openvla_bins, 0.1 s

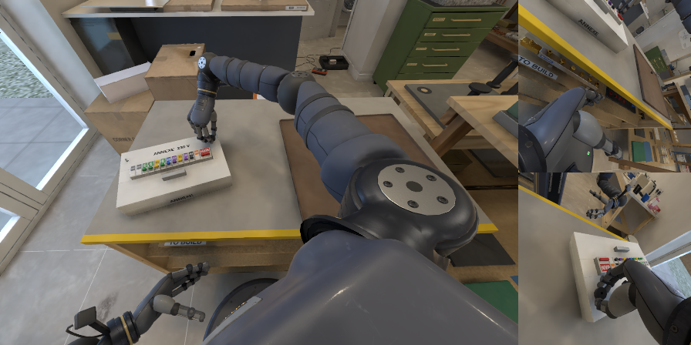R -172 -126 679, 1 60 80, -38 74 -56, 17, tips 15 27 124, 24 60 126, 6 58 125, -10 40 64, -22 40 58. L -133 272 448, 98 3 20, 16 46 -88, 96, tips 15 12 123, 21 -106 124, 4 -106 125, -13 -107 122, -28 -104 102. Base. Head -43 53. Camera 544, 0 -61 -79

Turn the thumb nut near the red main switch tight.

129 128 128 128 136 138 7 128 127 128 128 128 128 128 129 128 128 128 127 128 128 128 128 128 128 128 128 128 255 128 128 128 128 128 128 128 128 128 128 128 128 128 128 128 128 128 128 128 128
